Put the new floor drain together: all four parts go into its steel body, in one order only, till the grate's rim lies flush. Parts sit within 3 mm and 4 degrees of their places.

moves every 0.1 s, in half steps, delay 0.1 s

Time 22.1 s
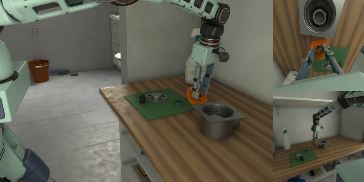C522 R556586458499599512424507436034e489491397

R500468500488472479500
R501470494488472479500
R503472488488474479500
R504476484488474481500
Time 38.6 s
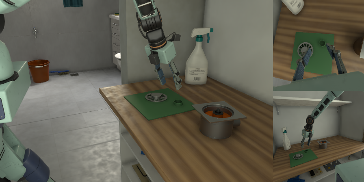C522 R528589486530590531573500431066e480472401

R449528577502482500500
R462528557502486500500
R473526539500490500500
R485522519
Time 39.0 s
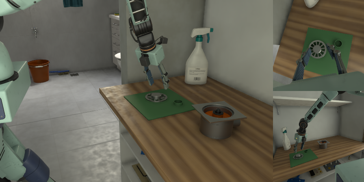C522 R519595499526591534580500440066e481476410

R496516507
Re505508497
hold
hold
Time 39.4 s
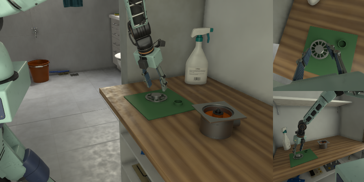C522 R519597500526590534580500440066e482478411

hold
R498516501502500500491
R496530501
R498536501
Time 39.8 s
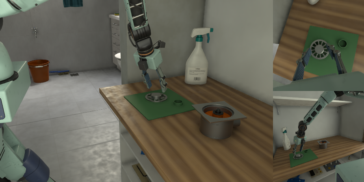C522 R518600500525590535580501440058e483480412

R500532502
R500524500
R500514500
R498506500
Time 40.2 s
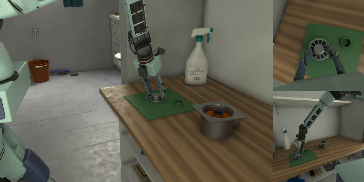C522 R518606500525590535580501440057e483483414

hold
R500500500
R500500500498500500478
hold
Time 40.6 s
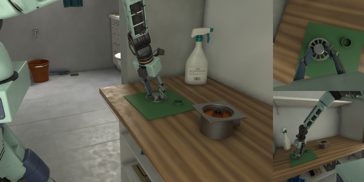C522 R518606500526590534580500440056e483483414

hold
hold
hold
hold
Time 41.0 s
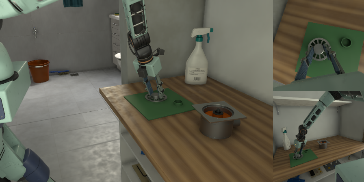C522 R518606500526590534580500440044e483483414

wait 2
R503484497
R506466491502504500500
R516448475502508500500
R528442457500512500500
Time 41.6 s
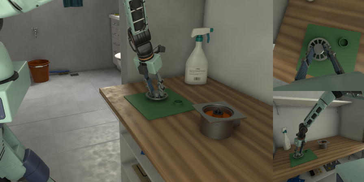C522 R519600498527590534578501438044e482478411

R541446440500514500500
R547454431500516500500
R552462424500516500500
R553468422500516500500
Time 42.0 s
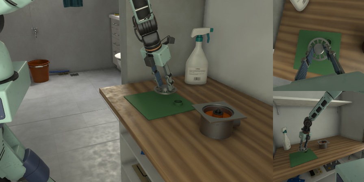C522 R529590483530590531571501429044e480471400

R554472418500516500500
R553476420500516500500
R555480420500518500500
R555480420498518500500
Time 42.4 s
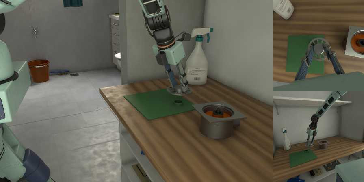C522 R541585466533590527561501421044e479469388

R556482418498516500500
R554486418500516498500
R554490418500516498500
R556492416500516500500
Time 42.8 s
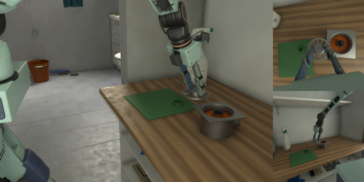C522 R553582448537590522551500414044e477470379

R551498423500516500500
R547506431500514498500
R534514448499510498500
R519522470498506500500
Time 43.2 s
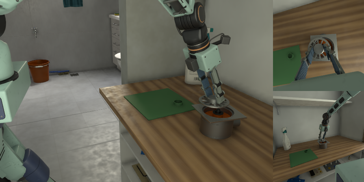C522 R563583433539590519542501409044e478473373

R509520488
R503512497500502500500
R500506500
hold
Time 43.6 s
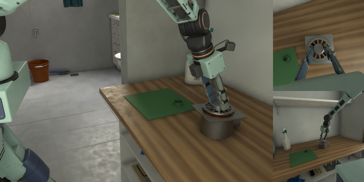C522 R564586432539590518541500409044e479475373

hold
hold
R498500500
R498506500
R500508498
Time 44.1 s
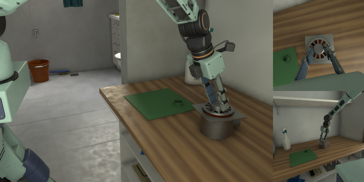C522 R564587432539590518541500409044e479475373

R500510500
R500508500
R500508500
R500508500
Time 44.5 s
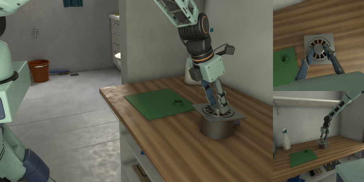C522 R564589432539590518541500409044e480477373

R500510500
R500498500
hold
hold
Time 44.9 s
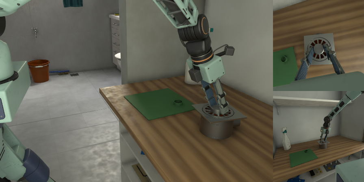C522 R564589432539590518541500409044e480477373

hold
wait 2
R500500500500500500510
hold
hold
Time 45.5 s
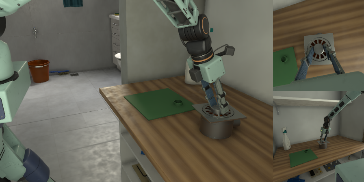C522 R564589432539590518541500409048e480477373

hold
R499494498500500500535
R499478498
R495456497
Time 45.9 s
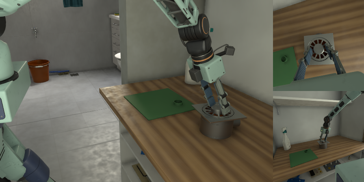C522 R564588431539590518541500409065e480476373

R485434494
R478424491
R476432490
R481450492
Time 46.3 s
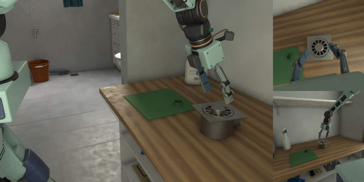C522 R561574430540590517541500409089e473466370

R491470496
R494484499
R498494500
hold
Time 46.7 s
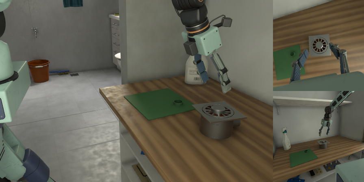C522 R558568429539590517541500409089e470464368

hold
hold
hold
hold
